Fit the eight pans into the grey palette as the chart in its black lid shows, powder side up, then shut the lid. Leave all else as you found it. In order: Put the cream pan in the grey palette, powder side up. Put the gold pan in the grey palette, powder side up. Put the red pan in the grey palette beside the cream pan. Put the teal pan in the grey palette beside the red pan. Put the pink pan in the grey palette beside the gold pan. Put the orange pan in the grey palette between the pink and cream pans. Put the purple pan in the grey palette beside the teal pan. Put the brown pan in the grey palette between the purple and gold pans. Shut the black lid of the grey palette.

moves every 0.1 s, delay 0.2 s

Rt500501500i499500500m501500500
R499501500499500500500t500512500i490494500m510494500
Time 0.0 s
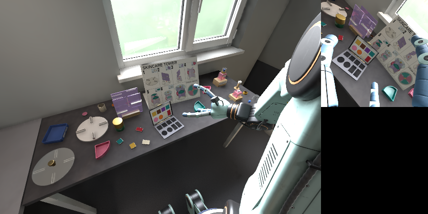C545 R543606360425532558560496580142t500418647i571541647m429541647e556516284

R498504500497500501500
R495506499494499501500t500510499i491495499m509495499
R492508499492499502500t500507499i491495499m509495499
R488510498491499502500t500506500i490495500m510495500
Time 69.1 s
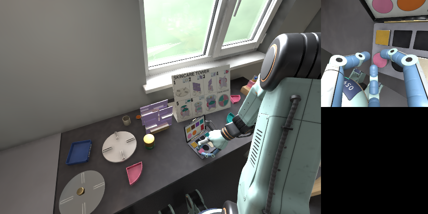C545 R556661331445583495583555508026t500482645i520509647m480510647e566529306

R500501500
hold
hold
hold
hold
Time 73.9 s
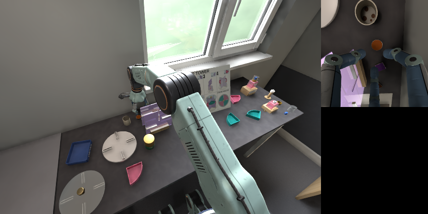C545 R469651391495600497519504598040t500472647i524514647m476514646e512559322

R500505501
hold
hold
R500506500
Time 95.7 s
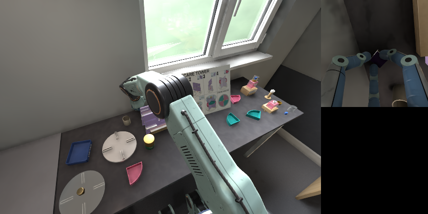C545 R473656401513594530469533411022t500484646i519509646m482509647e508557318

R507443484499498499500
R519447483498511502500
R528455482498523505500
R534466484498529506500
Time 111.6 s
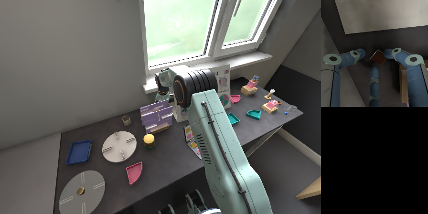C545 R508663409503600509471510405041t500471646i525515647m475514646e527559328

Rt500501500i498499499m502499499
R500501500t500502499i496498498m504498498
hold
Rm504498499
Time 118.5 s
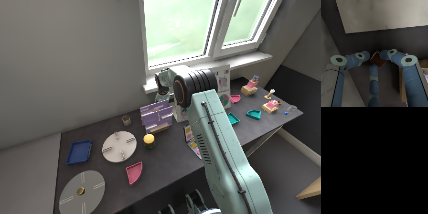C545 R508662409502600509473509404025t500481646i518510646m481509646e527559328

R484499499507494504500
R481498498507493504500
R478498496507494503500
R477499494507495502500
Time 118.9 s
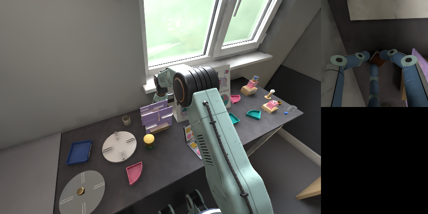C545 R502662409496598517480516403024t500481646i518510646m481509646e526555326

R475499492506497501500
R475499491505498499500
R475499490504499499500
R475499489504500499500
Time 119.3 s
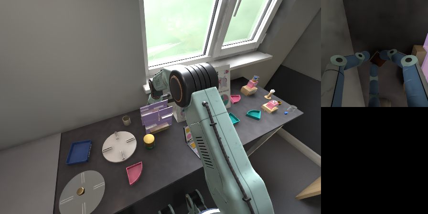C545 R492661407491596526486525404024t500481646i518510646m481509646e523552322

R477498490503500499500
R477498491
R478498492500500499500
R480496493500499499500
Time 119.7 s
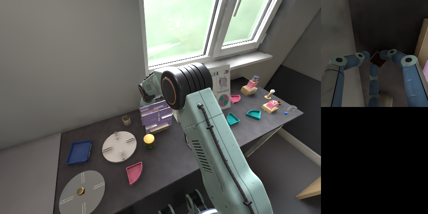C545 R481660402493595532488531406024t500481646i518510646m481509646e518550319

R486486495501494497500
R492475495501489496500
R496465495501483494500
R499457493501479493500
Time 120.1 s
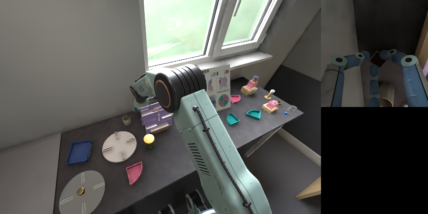C545 R473658399494594532492532406024t500481646i518510646m481509646e514550316

R505447490500478493500
R512442486499481495500
R524443483497490498500
R535449480494500501500
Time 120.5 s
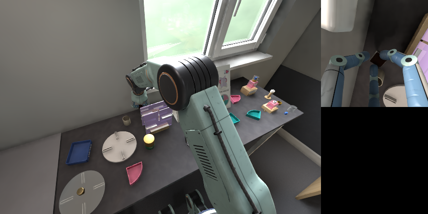C545 R473639396494595532522532408024t500481646i518510646m481509646e518541310

R545462476492509502500
R552475472490514502500
R556488469489516500500
R557499466489517498500
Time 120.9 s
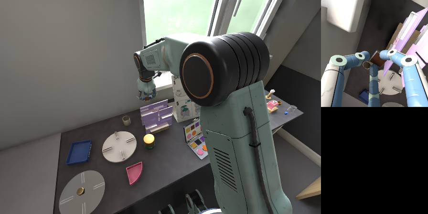C545 R487618388492596525526526407024t500481646i518510646m481509646e528527298

R557508465490517497500
R557513466490517497500
R555519466491517496500
R554523466492516495500
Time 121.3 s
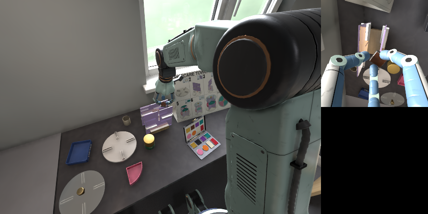C545 R511616373497599512503513401024t500481646i518510646m481509646e538519289

R553527466493516495500
R552531467495516495500
R548538471497516495500
R543544476500518497500
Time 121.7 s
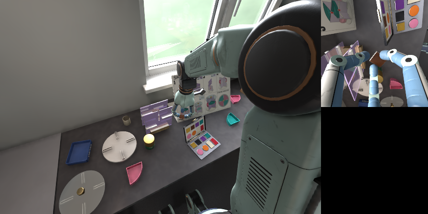C545 R534625358504600501480502402024t500481646i518510646m481509646e542516284

R536549483505523500500
R530550489508527501500
R521542494509527502500
R514532498509525503500
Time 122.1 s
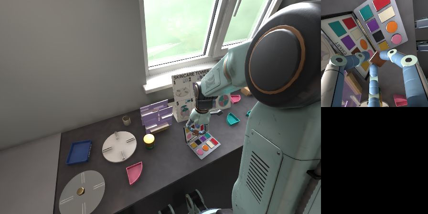C545 R552643347507600500454503411024t500481646i518510646m481509646e545517287

R508520500507520502500
R505512500504514501500
R502506500502507501500
R501502500501502500500
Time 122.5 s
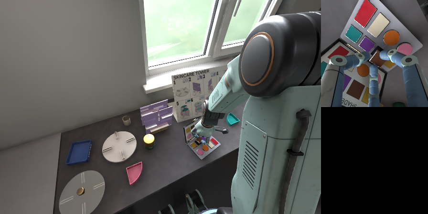C545 R559657346505599510425510434024t500481646i518510646m481509646e547521294

hold
hold
hold
hold
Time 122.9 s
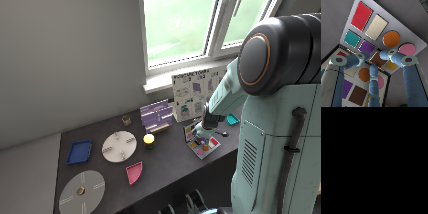C545 R560659346505599512421511440024t500481646i518510646m481509646e547522295

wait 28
R499503500
R498506500499500500500
R499506500
R499503501499500500500
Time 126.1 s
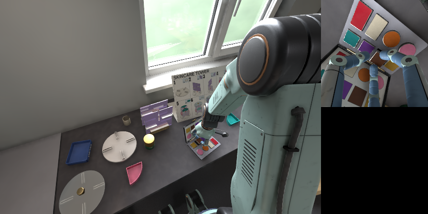C545 R559660346505599511421511440024t500481646i518510646m481509646e547522296

hold
hold
hold
hold
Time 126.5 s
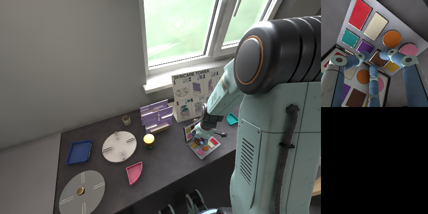C545 R559661346505599510421511439024t500481646i518510646m481509646e547523298

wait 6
R500501499
R501502499
R501503499
R500503500
R499503500
R500502500
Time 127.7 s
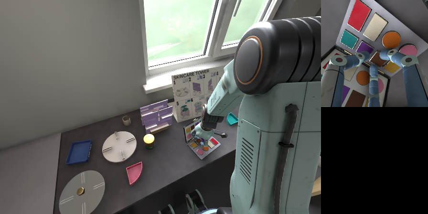C545 R559662346505599510421511439024t500481646i518510646m481509646e547523298

hold
R500501500
hold
hold
